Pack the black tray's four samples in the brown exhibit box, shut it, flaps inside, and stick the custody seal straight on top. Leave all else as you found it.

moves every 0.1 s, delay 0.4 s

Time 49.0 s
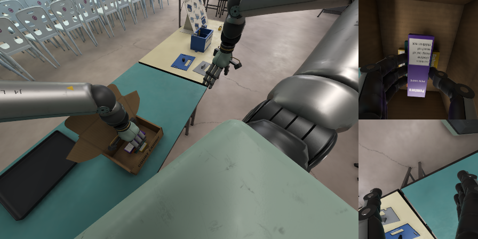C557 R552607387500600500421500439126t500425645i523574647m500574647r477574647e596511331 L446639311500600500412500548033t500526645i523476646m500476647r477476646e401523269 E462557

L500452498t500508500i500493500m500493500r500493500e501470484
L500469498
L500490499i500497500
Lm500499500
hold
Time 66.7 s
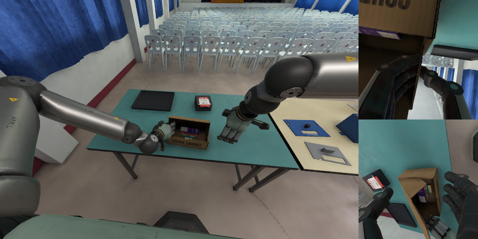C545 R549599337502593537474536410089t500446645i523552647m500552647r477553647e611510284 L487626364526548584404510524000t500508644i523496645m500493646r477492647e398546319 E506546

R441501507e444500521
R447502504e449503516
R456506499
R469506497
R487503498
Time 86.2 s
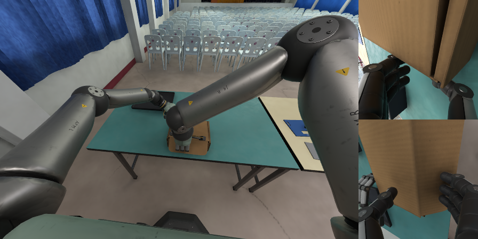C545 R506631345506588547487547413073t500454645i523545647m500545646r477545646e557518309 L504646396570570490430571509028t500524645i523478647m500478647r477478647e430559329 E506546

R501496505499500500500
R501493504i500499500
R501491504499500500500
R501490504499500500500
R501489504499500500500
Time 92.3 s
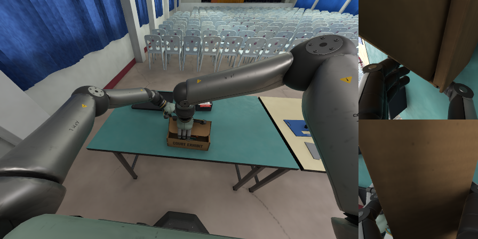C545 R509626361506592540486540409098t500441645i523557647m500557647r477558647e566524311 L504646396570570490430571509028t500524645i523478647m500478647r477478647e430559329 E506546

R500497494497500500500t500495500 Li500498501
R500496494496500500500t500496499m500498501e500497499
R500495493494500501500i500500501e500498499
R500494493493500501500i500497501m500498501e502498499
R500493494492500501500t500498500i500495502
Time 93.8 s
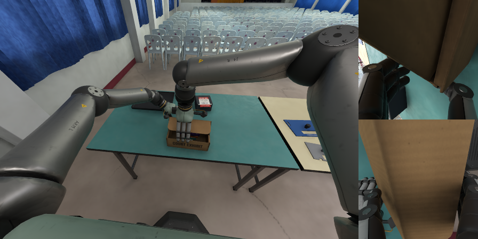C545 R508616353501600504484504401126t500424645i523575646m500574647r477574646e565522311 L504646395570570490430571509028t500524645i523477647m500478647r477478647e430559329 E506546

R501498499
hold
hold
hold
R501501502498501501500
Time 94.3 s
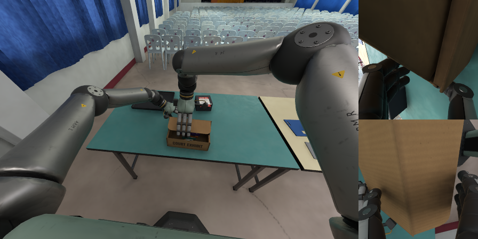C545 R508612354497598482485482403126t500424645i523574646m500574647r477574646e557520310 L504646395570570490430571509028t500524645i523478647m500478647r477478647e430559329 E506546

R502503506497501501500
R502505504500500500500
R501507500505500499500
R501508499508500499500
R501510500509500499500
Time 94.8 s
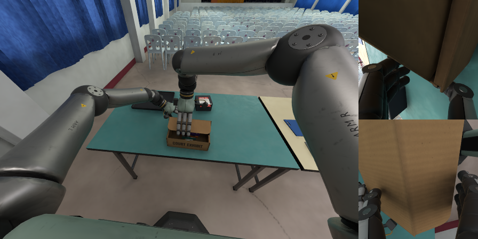C545 R508613356496598480484480403126t500424645i523574646m500574647r477574646e555522311 L504646395570570491430571509028t500524645i523478646m500478647r477478647e430559329 E506546

R501511501509500499500
R501512502508500499500
R501512503507500499500
R501512504507500499500r500499500
R501512505506500500500m500499501
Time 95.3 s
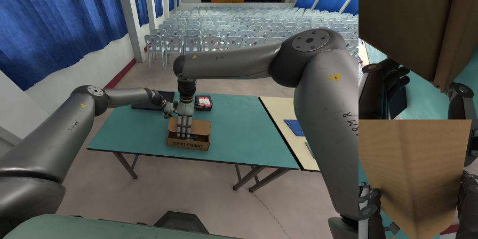C545 R508618357499600491484491402126t500424645i523575646m500575646r477575646e558522311 L504646396570570491430571509028t500524645i523478646m500478647r477478647e430559329 E506546

R502511506505500500500r500499501
R502507503m500498501r500499501
R501502500i500499501 Li500499501
Rr500498501
hold
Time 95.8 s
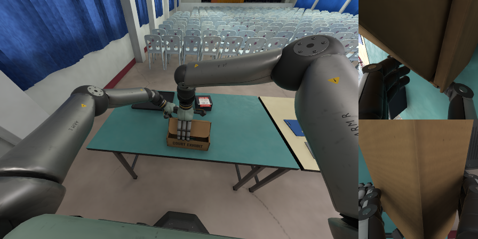C545 R509625360500600503484503401126t500424645i523575646m500575646r477574646e561525312 L504646396570570491430571509028t500524645i523478646m500478647r477478647e430559329 E506546

Rt500502500i500499500
R501501500502500500500t500506500m500499500r500499500
R501503500504500499500t500509500
R501504500505500499500t500510500 Li500500499
R501503501505500500500t500503502i500495502m500495502r500495502
R501503501504500500500
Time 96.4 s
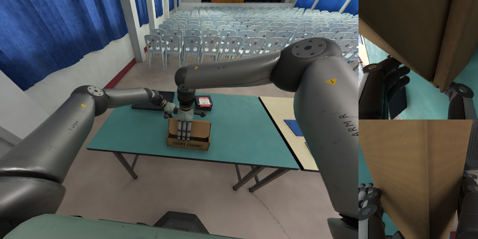C545 R509626361501600505484505401126t500425645i523574647m500574647r477574647e562526312 L504646396570570490430571509028t500524645i523478647m500478647r477478647e430559329 E506546

R501503500504500499500t500502502i500494502m500494502r500494502
R501503500504500499500m500496501r500496501
R501502501504500500500i500498500
R501502501m500499500r500499500
R501501501501500500500
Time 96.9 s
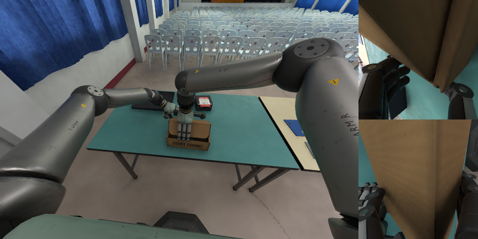C545 R509628362502599513484513402123t500430646i523572647m500572648r477572647e563526312 L504646396570570490430571509028t500524645i523478646m500478647r477478647e430559329 E506546

R501501501
Ri500499500m500498500r500498500
R501500500498500500500 Li500500501
R501500499497500500500t500501500
R500500498497500501500t500502500i500498501
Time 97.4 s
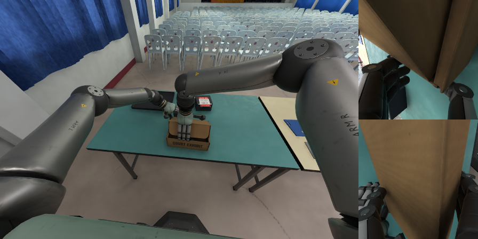C545 R509629363503598517484517403119t500433647i523570647m500570648r477570648e563526312 L504646396570570490430571509028t500524645i523478646m500478647r477478647e430559329 E506546

R500500497496500501500t500503500
R500501497495500501500
R500501497495500501500i500499500
R500501497496500501500r500499500
hold
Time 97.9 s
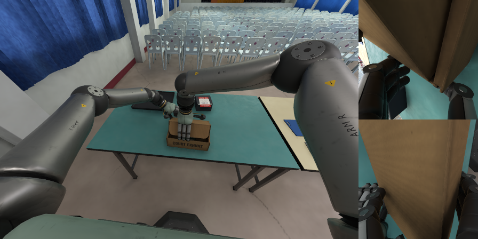C545 R509629363502599513484513402121t500431646i523569648m500569647r477569647e562527313 L504646396570570490430571509028t500524645i523478647m500478647r477478647e430559329 E506546

Li500499499
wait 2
R501500499501500499500
R501498500504500499500
R501498502504500499500t500508502
R502498504503500500500i500498501r500498501
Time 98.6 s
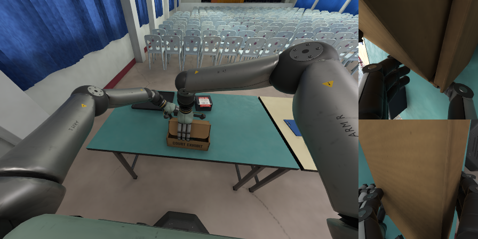C545 R509629362501599510484510402123t500429645i523569647m500569647r477569647e562527313 L504646396570570490430571509028t500524645i523478646m500478647r477478647e430559329 E506546

R502498505502500500500i500497501m500496501r500496501 Li500500501
R502499505t500504501i500495501m500495501r500495501
R501499503501500500500t500505501
Rt500505501i500496501m500496501r500496501
Rt500506501i500496501m500496501r500496501
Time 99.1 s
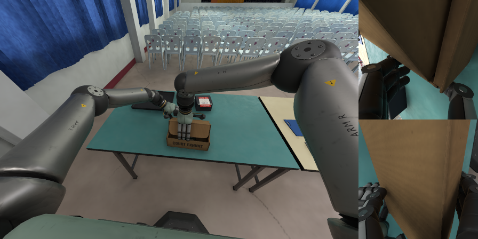C545 R509629363503599516484516403117t500434646i523569647m500569647r477569647e562526313 L504646396570570491430571509028t500524645i523478646m500478647r477478647e430559329 E506546

Rt500506501i500495501m500495501r500496501
Rt500507501r500495501
Rt500508501i500495501m500495501r500495501
Rt500509500i500495500m500495500r500495500
Rt500510500i500495500m500495500r500495500
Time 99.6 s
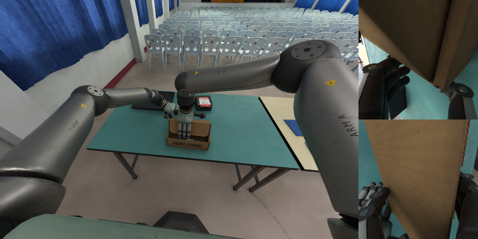C545 R510629365503598517484517403108t500439647i523566648m500566648r477566648e562527313 L504646396570570490430571509028t500524645i523478647m500478647r477478647e430559329 E506546

Rt500511500i500495500m500495500r500495500 Li500500499
Rt500511500i500495500m500495500r500495500
Rt500506500i500498500m500498500r500497500
Rt500502499i500499499m500499499r500499499
Rt500499499i500501499m500501499r500501499
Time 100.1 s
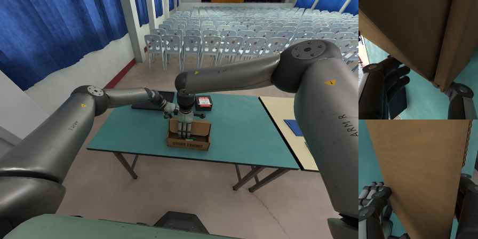C545 R510628365503598518484518403099t500443647i523560648m500560648r477560648e562526312 L504646395570570490430571509028t500524645i523478647m500478647r477478647e430559329 E506546

Rt500501500i500500502m500500502r500500502 Li500500501
Ri500494504m500494504r500494504
Rt500502501m500494504r500494504
Ri500494503m500494503r500494503
Ri500498502m500498502r500498502
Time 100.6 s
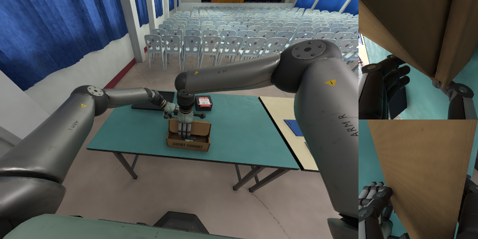C545 R510628365503598518484518403096t500444646i523558647m500558647r477558647e562526313 L504646395570570490430571509028t500524645i523478646m500478647r477478647e430559329 E506546

Ri500504500m500504500r500504500
Ri500511498m500511498r500511498
hold
hold
hold
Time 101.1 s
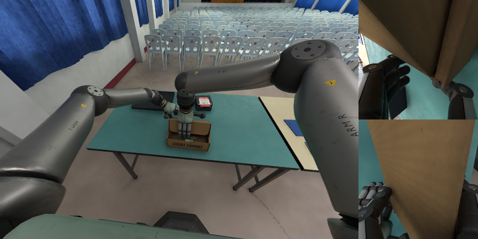C545 R510628365503598517484517403094t500444647i523555652m500555651r477555651e562527313 L504646396570570491430571509028t500524645i523478647m500478647r477478647e430559329 E506546

hold
R501498499497499500500
R501497498494499501500
R501497498494500501500
R500497498495500501500
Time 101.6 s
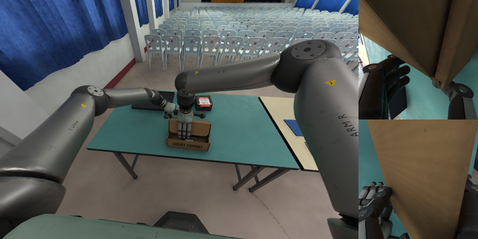C545 R510628365503598517484517403104t500444647i523566649m500566649r477566649e562527313 L504646396570570490430571509028t500524645i523478647m500478647r477478647e430559329 E506546

R500498498496500501500i500507498m500507498r500507498
R500499497497500501500i500508498m500508498
R500501497i500508498m500509497r500508498
R501502497i500507497m500507497r500506498
R501502496i500502499m500503499
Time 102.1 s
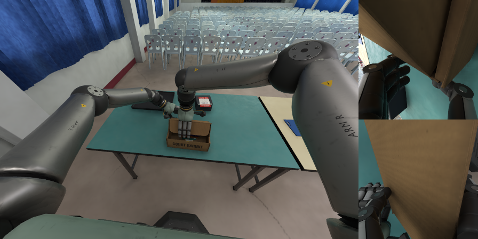C545 R510627365502600510484510402107t500442647i523567649m500567649r477567649e561527313 L504646395570570490430571509028t500524645i523478647m500478647r477478647e430559329 E506546

R500503496500500500500i500497501m500498501r500497501
R500503496
R500503496
R500503496
R500503495
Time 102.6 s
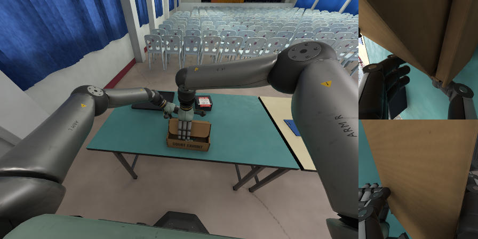C545 R509628364501600508484508402121t500440646i523579645m500579645r477578645e562527313 L504646395570570491430571509028t500524645i523478647m500478647r477478647e430559329 E506546

hold
R501502497
hold
hold
Ri500502498m500503498r500500499
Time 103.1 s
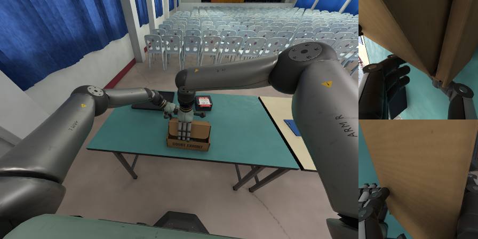C545 R509628363501600509484509402119t500439646i523576647m500576647r477576646e562527313 L504646395570570490430571509028t500524645i523478647m500478647r477478647e430559329 E506546

Ri500501498m500502498
hold
Ri500501499r500498500
Rr500497501
Ri500501499
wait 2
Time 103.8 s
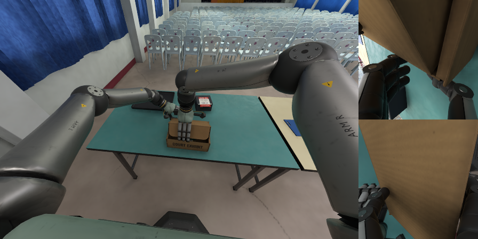C545 R509628363501600509484509402121t500439646i523577645m500578645r477577645e562528313 L504646395570570490430571509028t500524645i523478647m500478647r477478647e430559329 E506546

hold
L491489503t500503500i500497500m500496500r500496500
L482479507t500507500i500493500m500493500r500493500
L477475508t500510500i500490500m500490500r500490500
L478476505t500512500i500488500m500489500r500489500
L481476497t500511500i500490500m500490500r500490500
L485477487
L488479477e473481491
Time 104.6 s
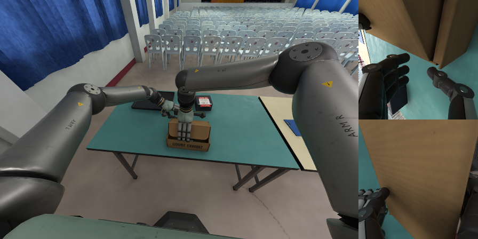C545 R509628363501600509484509402121t500439646i523578644m500578645r477577645e562527313 L500642397570570491430571509033t500526645i523476647m500475647r477475647e428557329 E506546

L491483472e470485490
L494489472m500499500e476491490
L496494475e479495491
R501501499499500500500 L498502481e488503495
R501500501500500500500 L500508487
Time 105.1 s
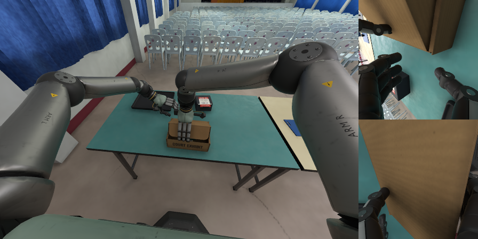C545 R509629363501600509484509402121t500439646i523578644m500578645r477577645e562528313 L490630394570570491430571509058t500539645i523463647m500463647r477463647e416546326 E506546

R502500502501500500500 L501509491
R502499501502500500500 L500505495
Rt500504501 L500502496
R501499500 L501502496
Rt500502500m500501499r500496502 L501501497
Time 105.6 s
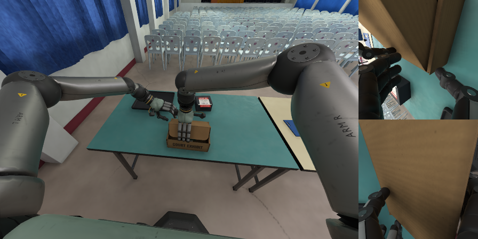C545 R509629363501600509485509402120t500440646i523578644m500578644r477577645e562528313 L488629383570571491430571510059t500539645i523463647m500462647r477462647e405545321 E506546

L501501498
Li500500499
hold
hold
R501499501501501500500 L501500497i500501500
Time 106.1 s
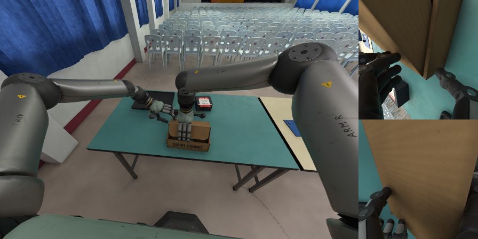C545 R509629364502599511485511402118t500442647i523578644m500579644r477577645e562528313 L487631381570570491430571509059t500539645i523462647m500462647r477462647e404546321 E506546

R501498502502501499500 L501501497i500502500
R501497502503500499500 L501502497
R501497502503500500500 L501503496
Rm500501499 L501503496i500503501
R502498501 L501504495i500504501
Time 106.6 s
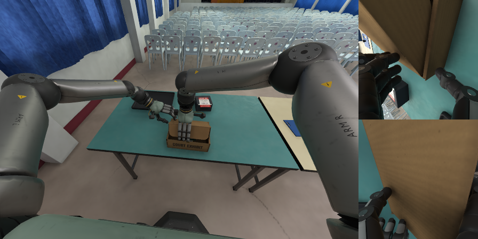C545 R509629364502599512484512402118t500443646i523578644m500580643r477577645e562528313 L487632381570570491430571509059t500539645i523460646m500462647r477462647e404546321 E506546

Li500505501
Ri500501499m500501499 Li500507501
R501498501m500501499 Li500508500
R501498501500501500500 Li500509500
Li500509500
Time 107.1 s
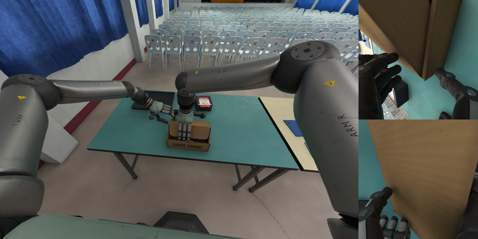C545 R510629365502599516485516402118t500444647i523578644m500580643r477578645e563527313 L487632381571570491431572509059t500539645i523458647m500462647r477462647e403546321 E506546

Li500510500
R501497501501500500500 L502501498
R501496500502500500500 L502499499i500511500
R501495498504501500500 L502499500
R500494496506501499500 L501499500i500510499
R500493494508500499500
R500493493508500499500
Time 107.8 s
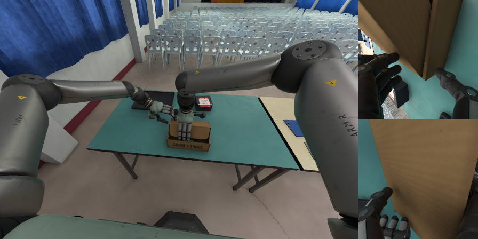C545 R510628365503598517485518403119t500444647i523579643m500581642r477578645e563527313 L487632381571570490431572509059t500539645i523460647m500462647r477462647e403546321 E506546

R500493494508500499500e499492496
R500494495507500499500 Li500507499
hold
hold
Li500506499
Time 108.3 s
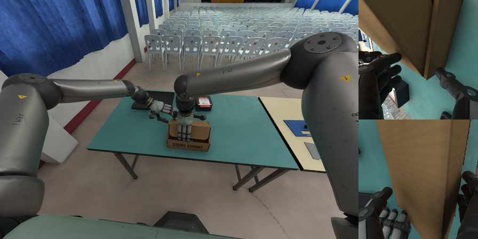C545 R509625363505595530485530406119t500444647i523579643m500581642r477577645e565523312 L488631381571570490430571509059t500539645i523463647m500462647r477462647e404546321 E506546

hold
Li500505499
R501497501502501500500
R501495503504501500500 Li500505499
R501494504505500500500 Li500505499
R502495503505500499500 L500501498
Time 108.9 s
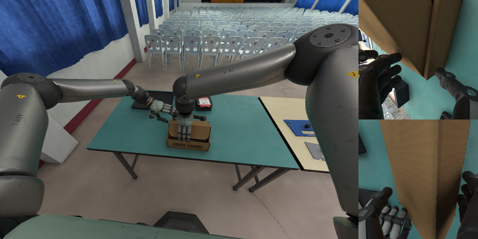C545 R509624362505594534486535407119t500444647i523579643m500581642r477577645e564521310 L488631381571570490430571509059t500539645i523463647m500462647r477462647e404546321 E506546

R502495502505500499500 L500502497
R501496501504500500500 L500503496i500505500
R501497499504500500500 L500504496
R501499498504500500500 L500504495
R500500498503500500500 L500505495
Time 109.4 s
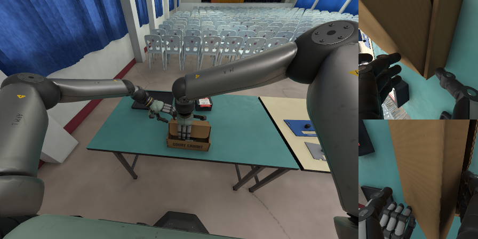C545 R510621364507591542486542410119t500444647i523579643m500581642r477578645e564519310 L487631381571570490430571509059t500539645i523462646m500462647r477462647e403546321 E506546

R500501498 L500505495
R501501498 L500505495
R501502497 L501505495
hold
hold
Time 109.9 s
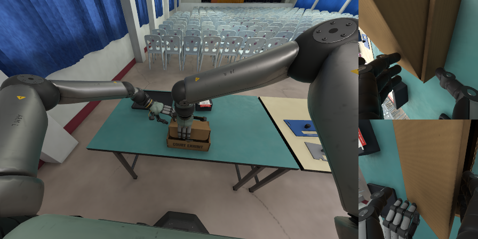C545 R509621364507588547486547413119t500444647i523579643m500581642r477579644e564519310 L487633380571570491430571509059t500539645i523462646m500462647r477462647e403546321 E506546

hold
R500497492499501500500t500493498i500488504m500486505r500495502
R499496484498501500500t500496498i500484504m500483505 L500502497
R498498479496500500500t500501498i500483503m500481504r500496502 L500503497i500505500
R498500478495499501500t500501500i500496502m500495502r500496501 L500503497
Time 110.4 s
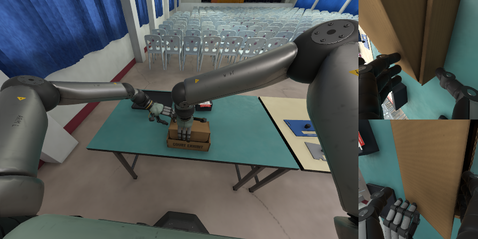C545 R509622363507588546486547413119t500444647i523579643m500581642r477578644e564519310 L487634379571570491431571509059t500539645i523462646m500462647r477462647e402547321 E506546

R499502478495499501500t500502502i500498502m500498502r500494502 L500504497
R499504477494500501500t500493500i500498500m500498500r500498500 L500504497
R498505477494500501500t500497500i500492500m500493500r500497500e501500500 L500504497
R498504477494499501500t500502499i500490499m500491499r500495499 L500505497i500504500
R498505478494499501500t500507499i500496499m500492499r500491499 L500504497
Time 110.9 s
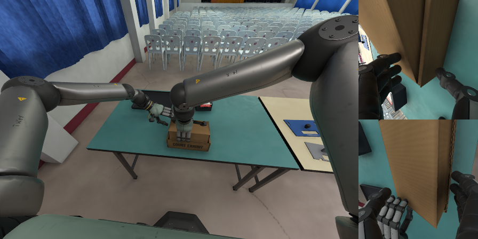C545 R508622353506591540486541410106t500442645i523566647m500565647r477572647e565518309 L487635379571570490430571509059t500539645i523463647m500462647r477462647e402548321 E506546

R499508479494499501500i500496500m500496500r500490500 L501504497
R499512483496499500500t500499500i500497500m500497500r500490500 L501504498i500504500
R499515487497500500500t500498500r500495500 L501503498
R500517492t500499500r500495500 Li500503500
R500516496t500503500r500496500 L501501498
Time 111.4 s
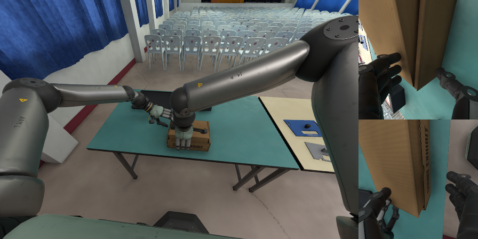C545 R507625343504595531487531406094t500443645i523556646m500555647r477563647e566518309 L487637378571570491430571509059t500539645i523462647m500462647r477462647e402549321 E506546

R501515498t500507500i500495500m500496500r500496500
R501514499t500519500i500490500m500490500r500490500
R501514499t500526499i500487500m500487500r500487500 Li500500499
R501513498t500499500i500504500m500504500r500501500 Li500498500
R501507499t500490499m500508500r500506500 Li500497500
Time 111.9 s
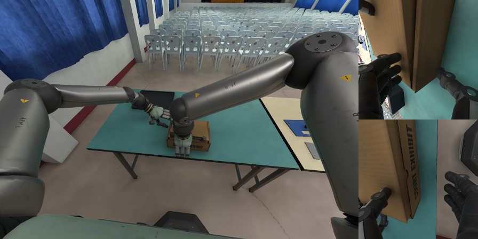C545 R506633338504596527487528405092t500443645i523553647m500553647r477554647e564523312 L487638377570570490430571509059t500539645i523463647m500462647r477462647e402549321 E506546

Rt500487499
R501504501t500489499
hold
Rt500495500
hold
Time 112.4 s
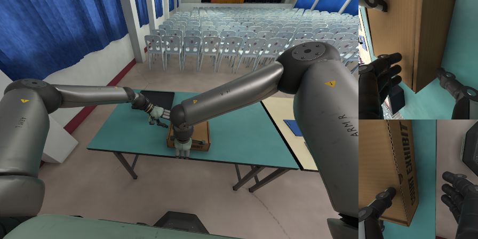C545 R506638338504596529487529405086t500448645i523552647m500552647r477552647e563528314 L487638378570571491430571510059t500539645i523463647m500462647r477462647e402549321 E506546

Rt500499501
R502491501t500508501i500496500m500497500r500497500 L500493499t500497500i500503500m500504500r500504500
R503473504t500512501i500493500m500493500r500493500e507481493 L499483500t500493500i500507500m500507500r500507500
R508467513502499500500t500514500i500490500m500490500r500490500 L499475499t500490500i500510500m500510500r500510500
R517475527506499500500t500511500i500489500m500489500r500489500 L500472498500500501500t500488500i500512500m500511500r500511500e500482498
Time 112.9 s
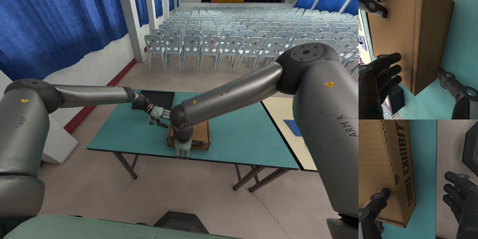C545 R506639338504596528487529405094t500441644i523553647m500553647r477553647e563528313 L487638377570570491430571510059t500539645i523463646m500462647r477462647e402549321 E506546

R524487539508498500500i500488500m500488500r500488500 L503477500500500503500t500488500i500512500m500512500r500512500
R526494545508498500500t500505500i500488500m500488500r500488500 L509486502501500505500t500488500i500510500m500511500r500507500
R527497546509498500500t500506500i500488500m500488500r500488500 L511493502501500506500t500493498i500503499m500504499r500504499
R526498544509498499500t500507500i500488500m500488500r500488500 L510496501501500506500t500499500i500501500m500501500r500502500
R525497543509498499500t500510500i500488500m500488500r500488500e513504499 L508498501501500506500t500499500i500502500m500502500r500504500
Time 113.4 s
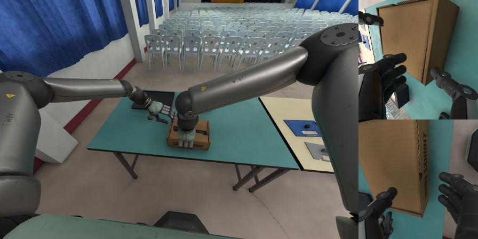C545 R511628347504594533488534407070t500454645i523542647m500542647r477542647e568521310 L487628378570571491429570509039t500530645i523473647m500473647r477473647e401544319 E506546

R526496544510498500500t500511500i500495500m500495500r500495500e513505499 L508499501501500505500t500495499m500503499r500503499
R526496545510498500500t500512500i500495500m500495500r500495500e515510500 L508499500500500505500t500484494i500508497m500509497r500508497
R526497544510498500500t500512500e518519502 L508500500500500505500t500499501i500501500m500501500r500501500
R525497543509498500500t500503499i500497499m500496499r500496499e518520502 L509500501501500505500t500496499i500503499m500502500r500503500e514501505
R526496544509498499500t500511496i500492498m500492498r500492498e517522502 L508501501501500505500t500506503i500498502m500497502r500498502e513504505
